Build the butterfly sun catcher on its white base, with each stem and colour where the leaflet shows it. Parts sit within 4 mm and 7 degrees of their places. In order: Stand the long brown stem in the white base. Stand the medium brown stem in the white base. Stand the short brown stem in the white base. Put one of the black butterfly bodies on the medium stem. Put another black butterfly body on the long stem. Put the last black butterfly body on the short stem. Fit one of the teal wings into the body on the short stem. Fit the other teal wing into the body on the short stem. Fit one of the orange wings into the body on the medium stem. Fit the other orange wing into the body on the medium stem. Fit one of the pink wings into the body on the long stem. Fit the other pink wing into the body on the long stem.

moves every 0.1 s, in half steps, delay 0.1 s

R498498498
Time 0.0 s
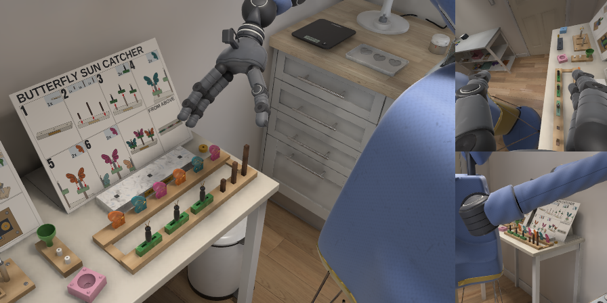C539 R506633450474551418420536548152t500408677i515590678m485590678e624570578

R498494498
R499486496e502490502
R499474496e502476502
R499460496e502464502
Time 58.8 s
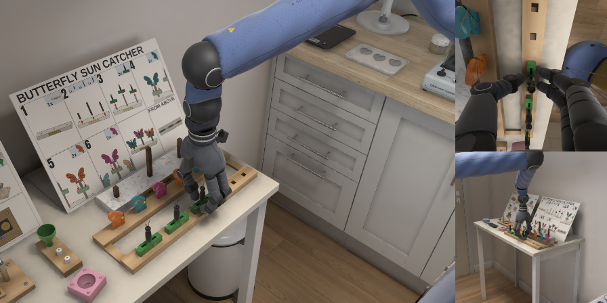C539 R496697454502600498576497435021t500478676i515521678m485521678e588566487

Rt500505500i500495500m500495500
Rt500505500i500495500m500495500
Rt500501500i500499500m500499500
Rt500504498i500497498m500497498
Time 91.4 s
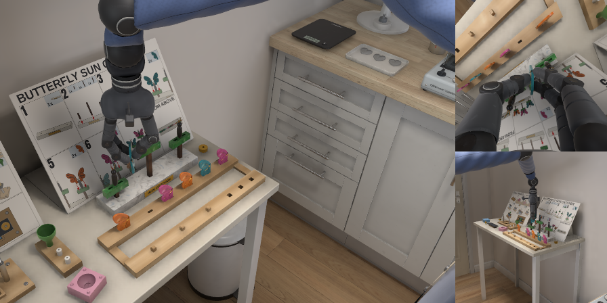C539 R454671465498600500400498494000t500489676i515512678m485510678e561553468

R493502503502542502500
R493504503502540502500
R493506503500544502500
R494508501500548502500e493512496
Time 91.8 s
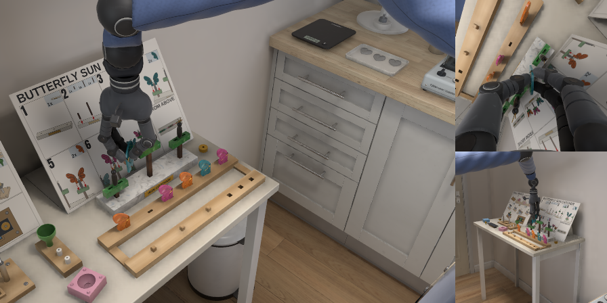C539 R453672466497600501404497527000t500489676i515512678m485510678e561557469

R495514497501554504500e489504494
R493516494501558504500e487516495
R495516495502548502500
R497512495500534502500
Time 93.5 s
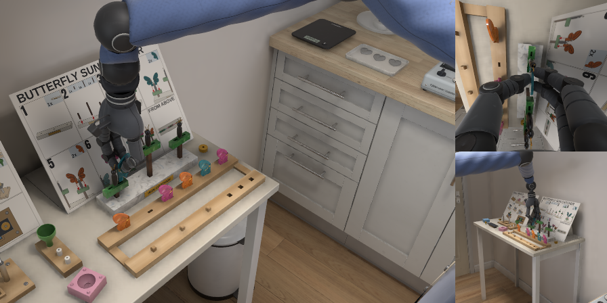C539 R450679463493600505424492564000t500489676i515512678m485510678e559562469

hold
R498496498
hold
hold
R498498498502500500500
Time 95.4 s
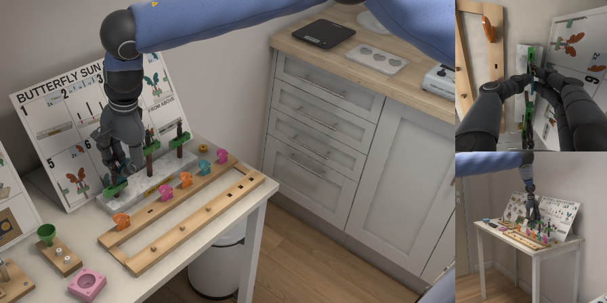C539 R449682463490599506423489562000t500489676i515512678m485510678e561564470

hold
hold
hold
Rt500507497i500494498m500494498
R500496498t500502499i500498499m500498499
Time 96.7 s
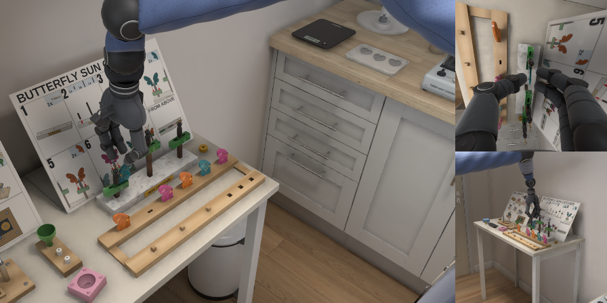C539 R451667464490599505423489563016t500480676i515519678m485518678e565554471

R551420519498502498500e543452517
R570440527499504496500e558460527
R583470534e568482537
R590500538497502497500e574502544
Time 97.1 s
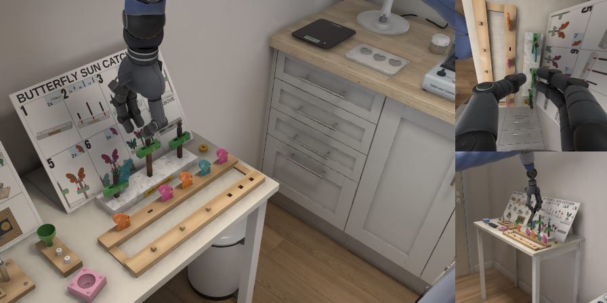C539 R465654469491599505424490564017t500479676i515519678m485519678e578545477

R592520538497502497500e574512544
R590530538499504496500e573518542
R585542532499504496500e565528538
R578550529e558528533
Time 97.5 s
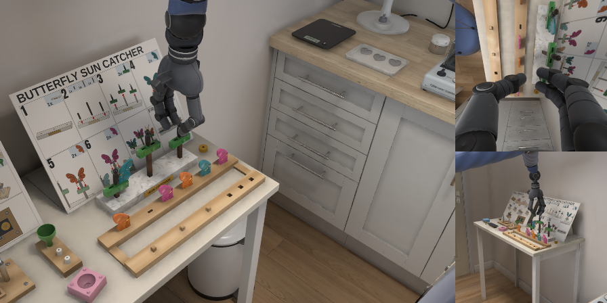C539 R487662478493600504425493566017t500479676i515519678m485519678e595548486

R564560524498502498500
R549564519498502498500
R532566511
R519566506498502498500
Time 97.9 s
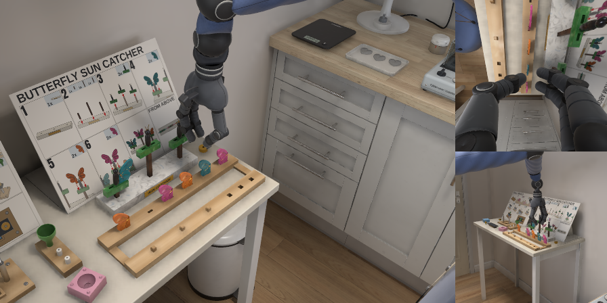C539 R496674482494600503426494567017t500479676i515519678m485519678e603556492

R508552500e495534505
R502536498
R500514498
hold
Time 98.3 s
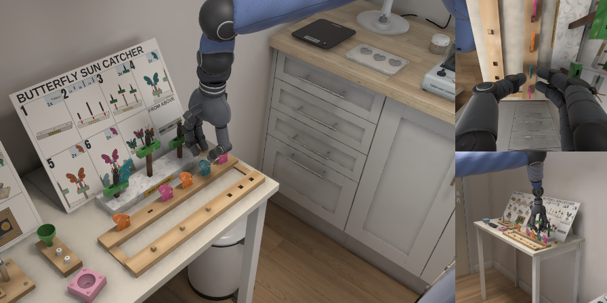C539 R497683483495600502426495568017t500479676i515519678m485519678e603561492

hold
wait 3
R499496496
R497496495
hold
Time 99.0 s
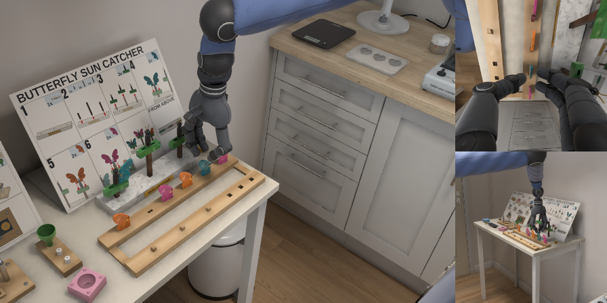C539 R497683483495600502427495568017t500479676i515519678m485519678e603561492

hold
hold
R498508498500500498500
R498520500
R498532500500500498500
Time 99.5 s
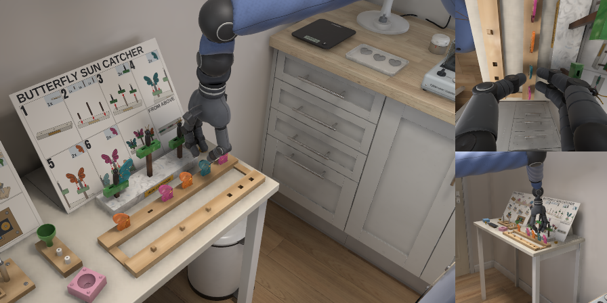C539 R497685483496600502426495568017t500479676i515519678m485519678e601562492

R498536498t500504500i500497500m500496500
R498532498500500498500i500496500m500495500
R500524498t500504500i500496500m500495500e488514498
R500512498t500504500i500496500m500495500
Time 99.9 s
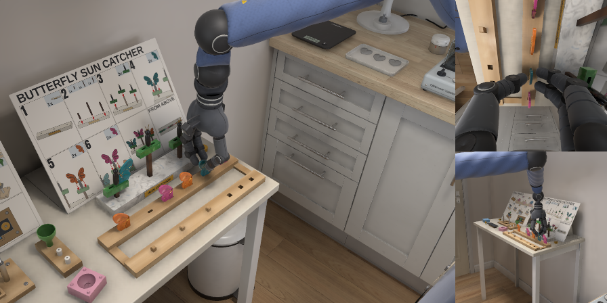C539 R497692483497600502426497568011t500483676i515517678m485516678e599566492

Rt500504500i500496500m500495500
Rt500504500i500496500m500495500
Rt500504500i500496500m500495500
Rt500499500i500495500m500499500
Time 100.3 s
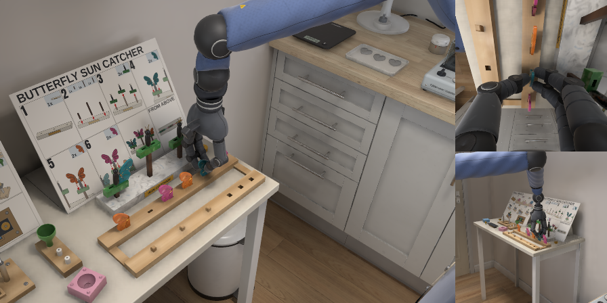C539 R497693483497600502426496568002t500487677i515513678m485511678e599566492

Rt500502499i500498499m500498499
R499486496t500507497i500496498m500495498
R499472496t500512495i500494497m500491496
R498454498t500512495
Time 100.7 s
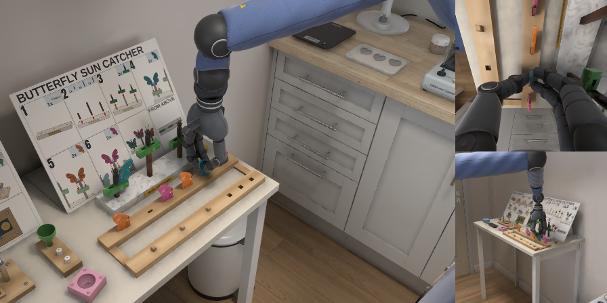C539 R497692483497600502426496568001t500487676i515511678m485510678e600565492

R497438497i500492497m500491496
R493414494498500502500e507458495
R486400489e502446490
R471394482498498502500e489444483
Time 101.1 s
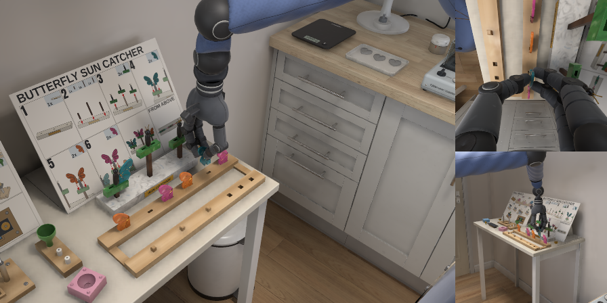C539 R496677483496600501426496568000t500488676i515511678m485510678e602555491

R456402474498498502500e470448475
R438418464e449434461
R422434455498500502500e432440453
R411458448498498502500
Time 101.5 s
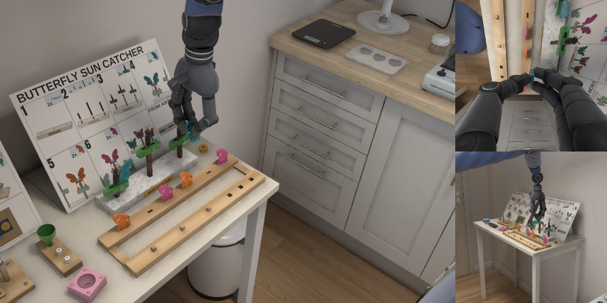C539 R485658477494600500426496567000t500488676i515511678m485510678e592542483

R407478446498498502500
R405494445498498502500e413516457
R403504445e412518453
R404512443499500504500e410524450
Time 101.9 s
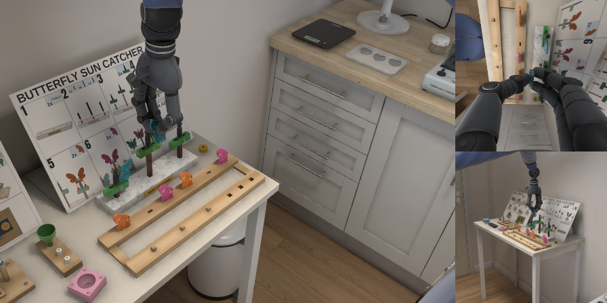C539 R465654466494600497425497566000t500488676i515511678m485510678e574543474

R406522443499500504500e415530449
R414538451499498504500
R425552459497498503500
R450566477
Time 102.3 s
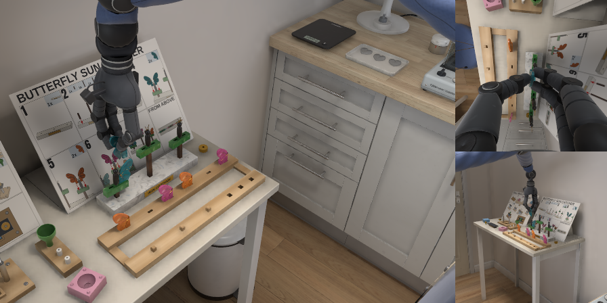C539 R446661455493600496425497566000t500488676i515511678m485510678e557551463

R473572490499498504500
R494558501
R503538503
R506518501
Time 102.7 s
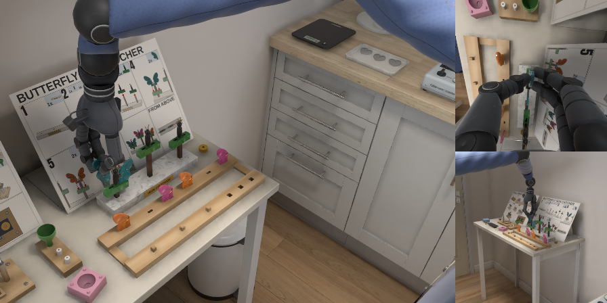C539 R440674454492600495424497565000t500488676i515511678m485510678e553560463

hold
hold
hold
hold
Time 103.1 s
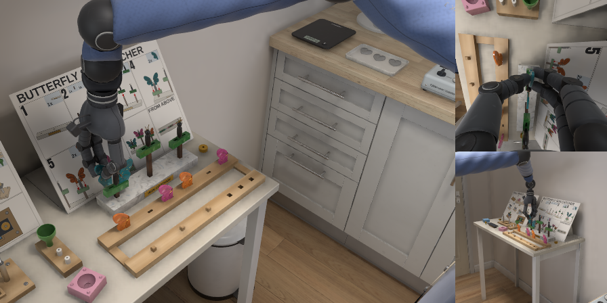C539 R440676454491599495424497565000t500488676i515511678m485510678e554560464

hold
R502498500
hold
hold
hold
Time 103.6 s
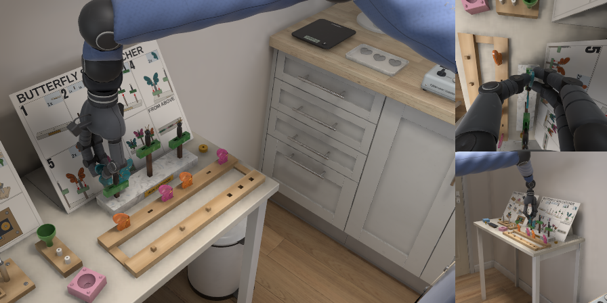C539 R441676454491599495424497565000t500488676i515511678m485510678e554561464

R502502498
R504506499
R504508499
R504506501502500502500
hold
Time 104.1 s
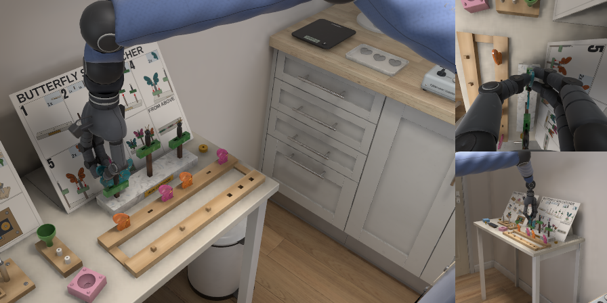C539 R441677455491599495424496565000t500488676i515511678m485510678e555562465

hold
R501498496
hold
hold
hold
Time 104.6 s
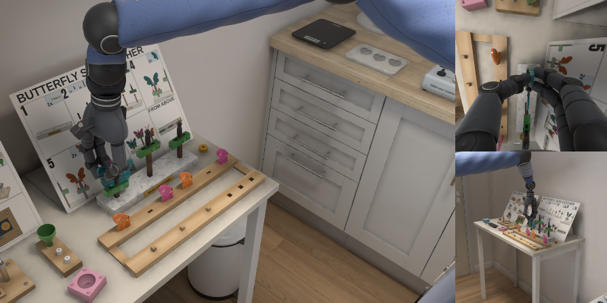C539 R441678455490599495424495565000t500488676i515511678m485510678e555562465

hold
R498500498
R499502496
R499504496
R500504498
R500504498
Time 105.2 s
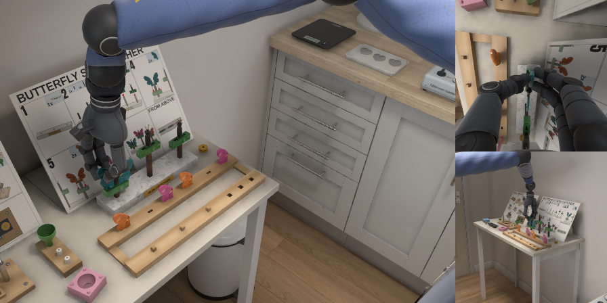C539 R441679455490599495424496565000t500488676i515511678m485510678e555563465

R501506496502498502500
R501506494503496503500
R501506494506496501500
R498504491509498496500
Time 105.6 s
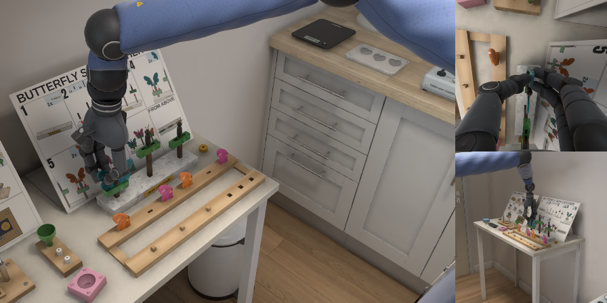C539 R441681454489599497423493563000t500488676i515511678m485510678e555563465

R496504491509500494500
R494504491508500493500
R497504493505500495500
hold
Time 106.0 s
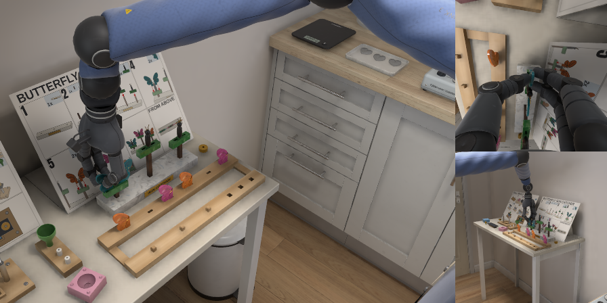C539 R440682453493600502422493563000t500488676i515511678m485510678e550563461

hold
hold
hold
R501496496t500505498i500496498m500496498
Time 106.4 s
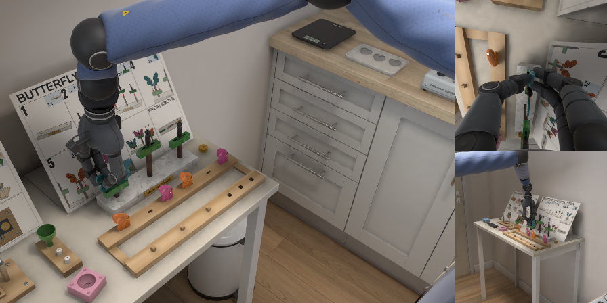C539 R441682453494600503422493563000t500488676i515511678m485510678e550563460

Rt500500499i500499500m500499500
Rt500498500i500502500m500501500
R500494498t500497500i500503500m500503500
R500484498t500497500i500504500m500504500
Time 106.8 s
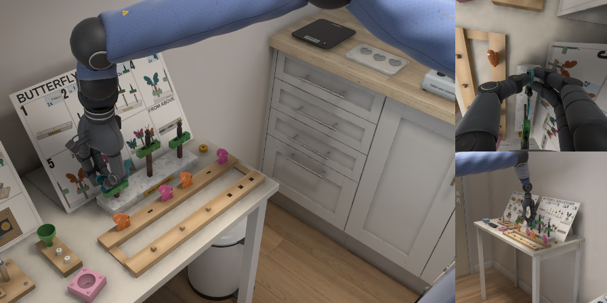C539 R441682453494600503422493563004t500485676i515513678m485511678e550562460

R503472497500500502500t500494500i500507500m500508500
R507458495488500510500i500505500
R514448493475502519500
R526450485468502528500e610510591
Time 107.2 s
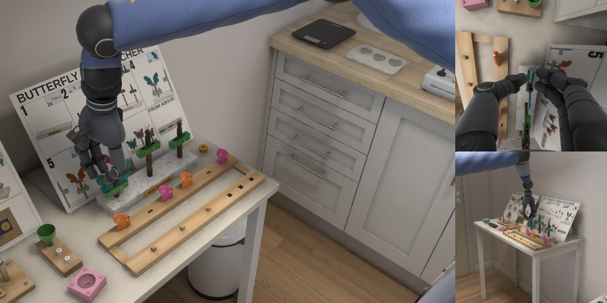C539 R441674452487599495423493564016t500480676i515518678m485518678e558561468

R537464471463502531500i500501500e625530596
R546480457459502530500e633564596
R549494451458502532500e637594588
R543508454458502532500
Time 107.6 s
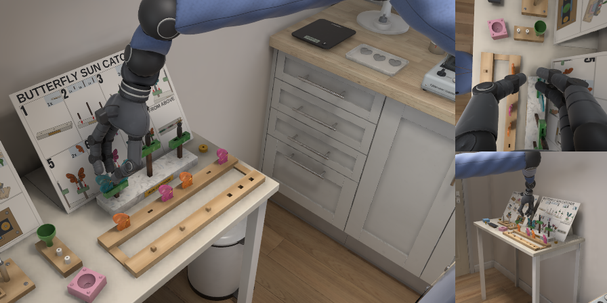C539 R449669444465589471426493567017t500480676i515519678m485519678e585570487

R535522462461502531500
R524544472461502531500
R518562481458502532500
R513562488466502527500e582636509
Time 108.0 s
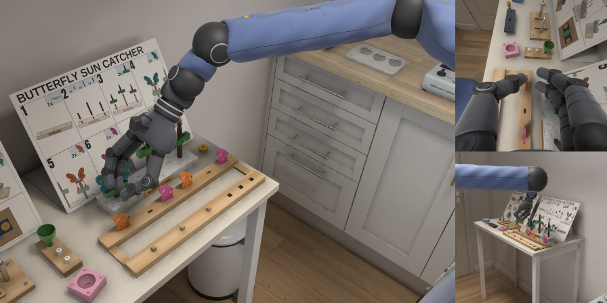C539 R455677437447568450429496570017t500480676i515519678m485519678e607598495

R508546493477502520500e551592501
R501524494487500512500
R501512496
hold
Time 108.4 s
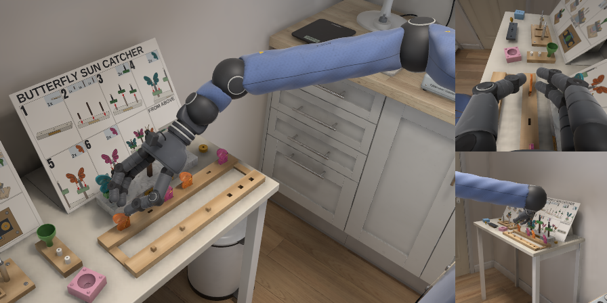C539 R455683437441557443429497571017t500480676i515519678m485519678e614610495

hold
R500500498
hold
hold
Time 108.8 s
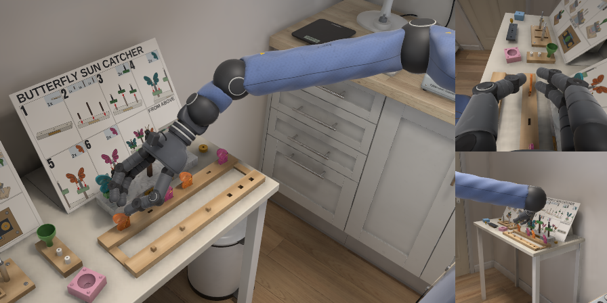C539 R456683437441557443429497571017t500480676i515519678m485519678e615611495

R497500495
hold
R499498496
hold
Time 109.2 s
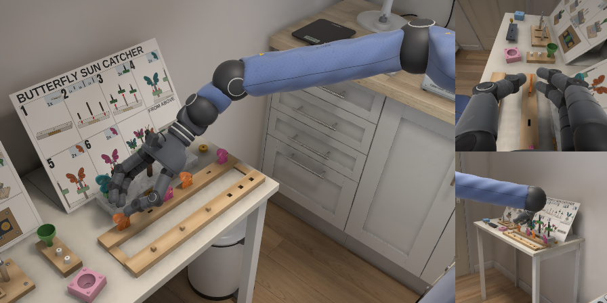C539 R455683437441557443429497571017t500480676i515519678m485519678e614611495

hold
R498510498498502500500
R497522497498502498500
R493536494
R491538492500502498500t500504500i500496500m500495500
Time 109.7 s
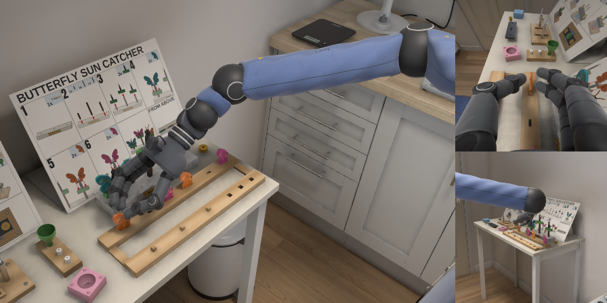C539 R455688436441557443430498571017t500480676i515519678m485519678e613614494

R495538493i500495500e487518493
R497528495t500504500m500495500
R499514496t500504500i500495500m500494500
Rt500504500i500495500m500494500
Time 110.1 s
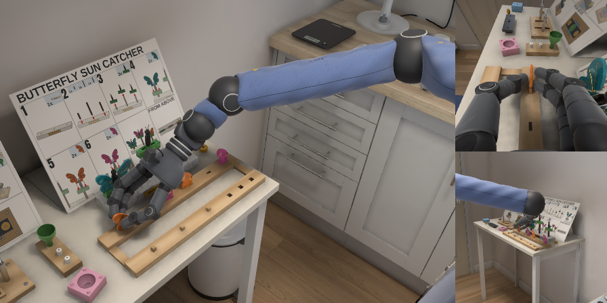C539 R454694436441557443430499572007t500484676i515514678m485513678e612617493

Rt500504500i500495500m500494500
R498496498t500504500i500495500m500499499
Rt500501500i500499500m500497499
R498496498t500505497i500497498m500494497
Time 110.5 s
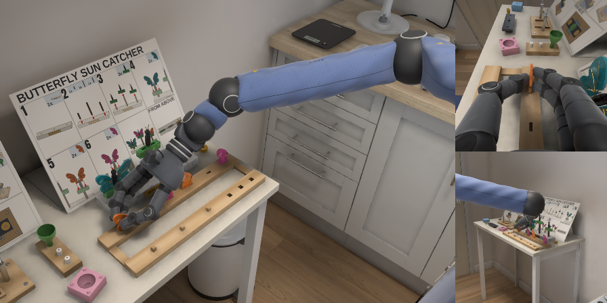C539 R454694436441557444431499572002t500486677i515511679m485511679e612617493

R498486498t500509495i500494496m500491496
R498472498t500511495i500492496m500490496
R500456498
R500444500
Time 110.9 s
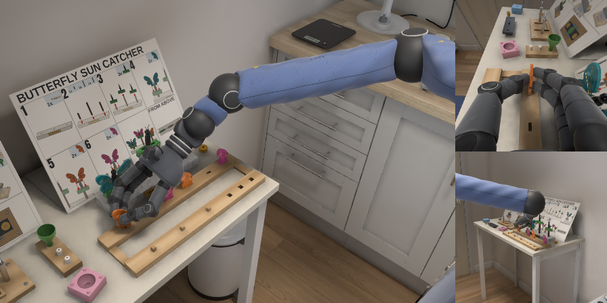C539 R454689436440557444431499572000t500488676i515510677m485509678e612615494

R503422505e502456511
R504404511500498500500e510444512
R508394522e514440513
R511400533e518446512
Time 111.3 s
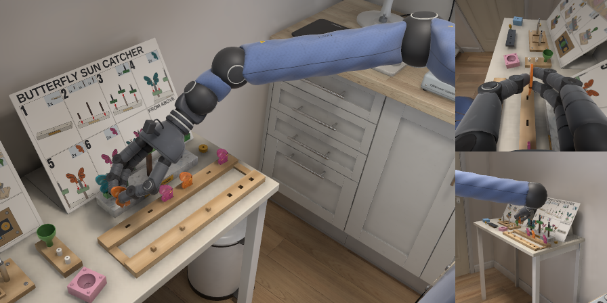C539 R455670439441557444430499572000t500488676i515510677m485509678e615604497

R516408550500498500500e524446511
R523422566e526452512
R528442580500496500500e531456509
R532464589e529468508
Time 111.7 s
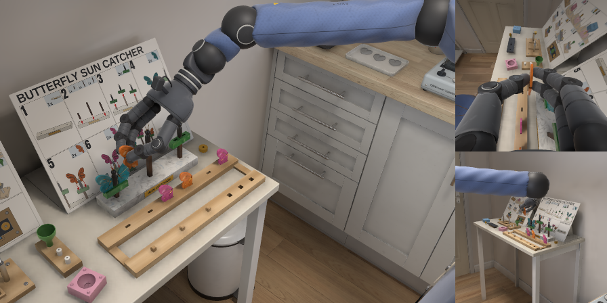C539 R460654453441557443429498571000t500488676i515510677m485509678e621593499

R535482595e532478505
R534492599e525484505
R537506598500498500500e520490504
R535514593e513490505
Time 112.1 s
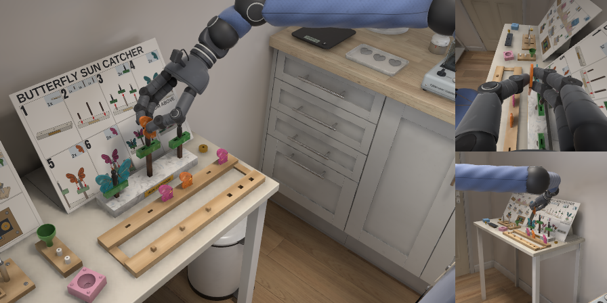C539 R468652474442557442429498570000t500488676i515510677m485509678e628589500

R531532584e505498503
R526548571
R516560548500498498500
R510566529
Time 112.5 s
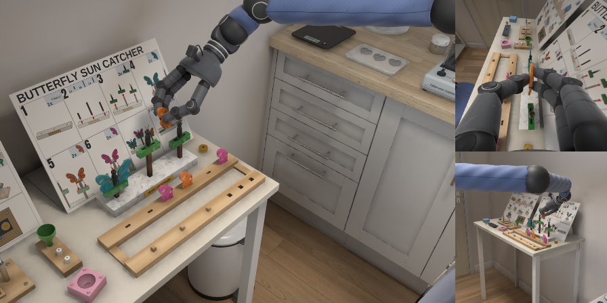C539 R474662490443557441428499569000t500488676i515510677m485509678e628590500

R503554513502500500500
R502538502502500500500
R501516496
hold
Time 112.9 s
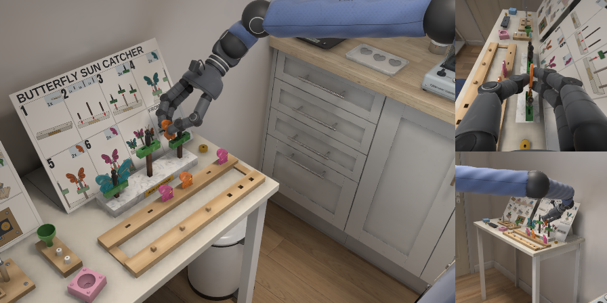C539 R475671492443557441427499569000t500488676i515510677m485509678e627594500

hold
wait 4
R499496496
hold
hold
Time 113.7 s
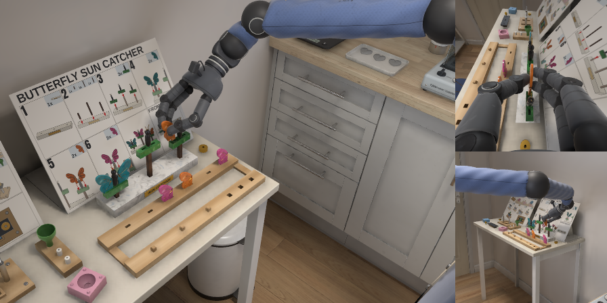C539 R474671492443557441427498569000t500488676i515510677m485509678e627594500

hold
R504500501502500502500
R507502506503500503500
R509502506503500503500
R507500506503500503500
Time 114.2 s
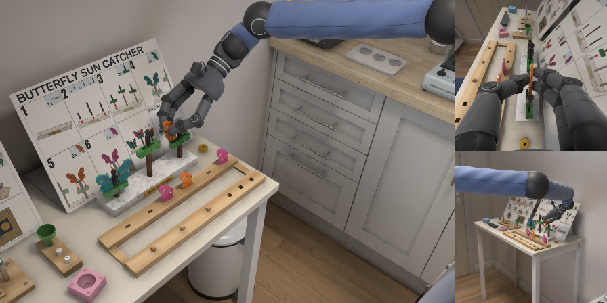C539 R475672493442557442427496569000t500488676i515510677m485509678e629594500

R503500503
hold
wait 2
R500498498
R500500498
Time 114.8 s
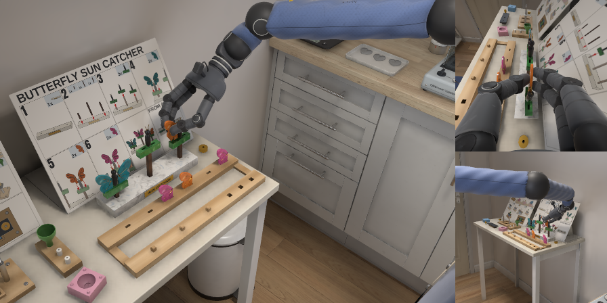C539 R476672494442557442428495569000t500488676i515510677m485509678e630595500

R500504498
R499504496
R499504496
R498504498
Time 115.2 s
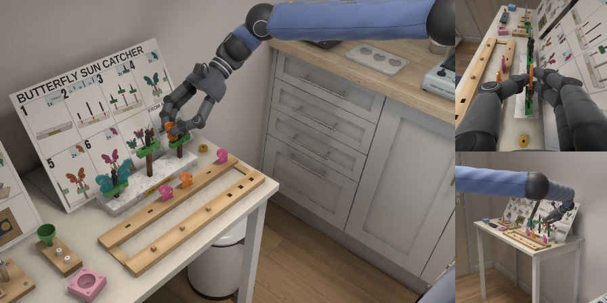C539 R476673494442557442428495569000t500488676i515510677m485509678e629595500

R500506498502502502500e502504500
R503506497503502505500
R503506497503504505500
R501508496500504502500
